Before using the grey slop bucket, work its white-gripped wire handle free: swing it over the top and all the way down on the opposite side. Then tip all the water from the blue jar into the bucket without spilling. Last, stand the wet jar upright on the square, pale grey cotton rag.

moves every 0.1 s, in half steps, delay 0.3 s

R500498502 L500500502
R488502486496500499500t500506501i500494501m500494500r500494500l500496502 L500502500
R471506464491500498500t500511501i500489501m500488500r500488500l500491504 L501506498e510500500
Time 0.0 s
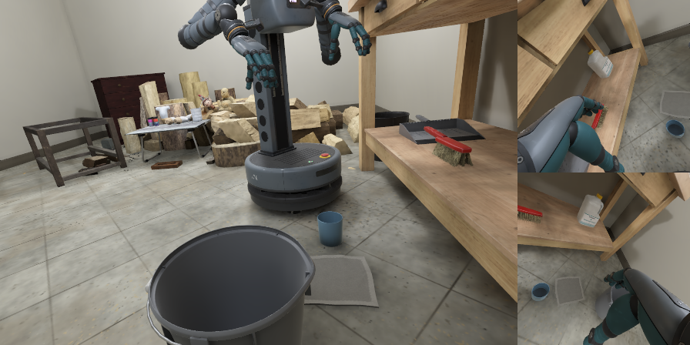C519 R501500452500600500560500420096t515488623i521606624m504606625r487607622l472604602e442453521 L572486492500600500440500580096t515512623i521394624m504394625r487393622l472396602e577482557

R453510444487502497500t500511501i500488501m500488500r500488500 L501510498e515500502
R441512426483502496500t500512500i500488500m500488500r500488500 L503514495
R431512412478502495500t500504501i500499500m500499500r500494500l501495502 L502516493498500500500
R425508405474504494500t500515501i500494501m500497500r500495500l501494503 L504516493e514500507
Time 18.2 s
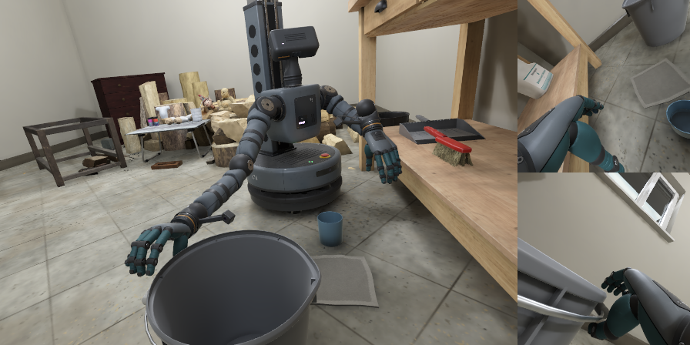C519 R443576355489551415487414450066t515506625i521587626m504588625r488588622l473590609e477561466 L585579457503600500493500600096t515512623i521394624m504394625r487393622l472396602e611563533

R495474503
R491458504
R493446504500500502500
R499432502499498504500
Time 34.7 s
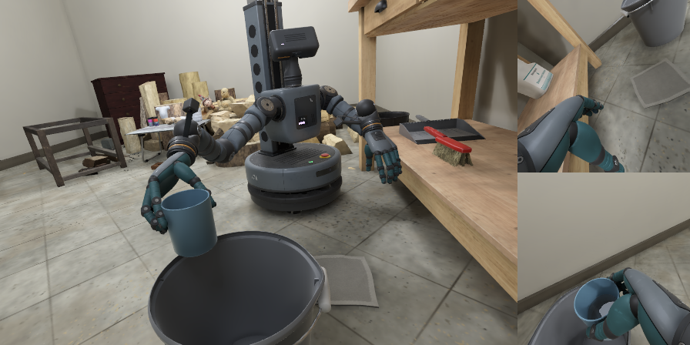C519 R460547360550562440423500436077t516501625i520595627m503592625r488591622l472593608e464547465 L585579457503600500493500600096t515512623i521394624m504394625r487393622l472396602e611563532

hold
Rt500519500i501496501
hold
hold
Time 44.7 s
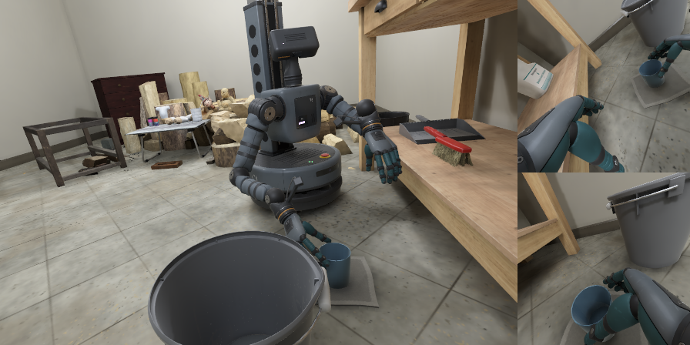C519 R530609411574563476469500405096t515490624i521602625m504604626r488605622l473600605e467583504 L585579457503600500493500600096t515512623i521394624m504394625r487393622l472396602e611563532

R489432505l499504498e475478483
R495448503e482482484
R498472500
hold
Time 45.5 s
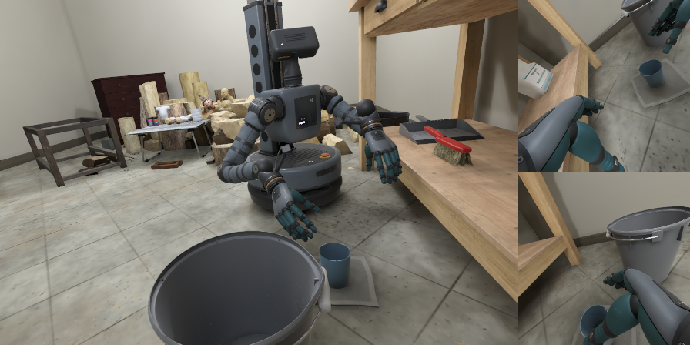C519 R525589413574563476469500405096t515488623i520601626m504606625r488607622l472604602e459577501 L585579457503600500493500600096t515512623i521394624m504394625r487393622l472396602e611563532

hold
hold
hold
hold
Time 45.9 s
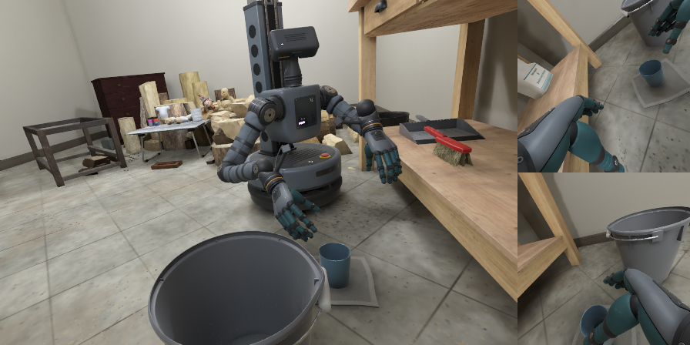C519 R526588413574563476469500405096t515488623i521603625m504606625r488607622l472604602e459577501 L585579457503600500493500600096t515512623i521394624m504394625r487393622l472396602e611563532

hold
hold
hold
hold
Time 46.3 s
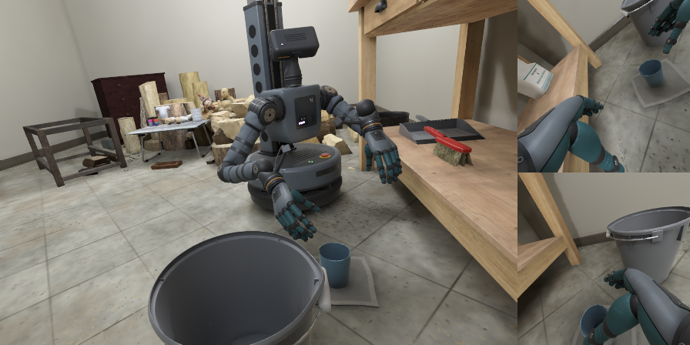C519 R526589413574563476469500405096t515488623i521606624m504606625r488607622l472604602e459577501 L585579457503600500493500600096t515512623i521394624m504394625r487393622l472396602e611563532

hold
hold
hold
hold
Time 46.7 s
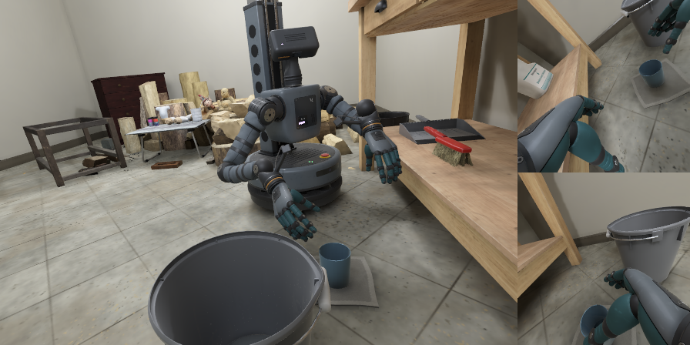C519 R526589413574563476469500405096t515488623i521606624m504606625r488607622l472604602e459577501 L585579457503600500493500600096t515512623i521394624m504394625r487393622l472396602e611563532

hold
hold
hold
hold
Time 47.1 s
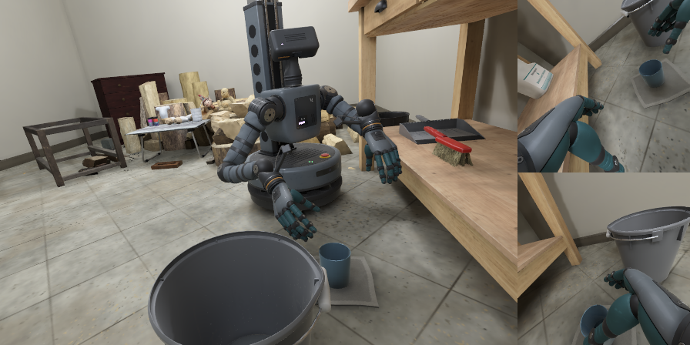C519 R526589413574563476469500405096t515488623i521606624m504606625r488607622l472604602e459577501 L585579457503600500493500600096t515512623i521394624m504394625r487393622l472396602e611563532

done
